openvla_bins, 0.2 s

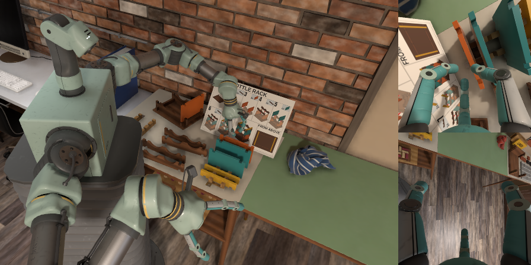R 29 217 714, 55 41 72, 61 40 -69, 142, tips 0 -82 147, 71 41 147, -71 41 147. L 171 -8 1377, 20 82 54, -38 57 -73, 28, tips 0 22 147, 19 -11 146, -19 -11 146. Base. Camera 1020, 6 -76 -64

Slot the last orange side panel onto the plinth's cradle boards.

128 128 128 128 128 128 255 128 128 128 128 128 128 128 128 128 131 133 125 127 134 131 51 128 128 128 128 128 128 128 128 128 128 128 128
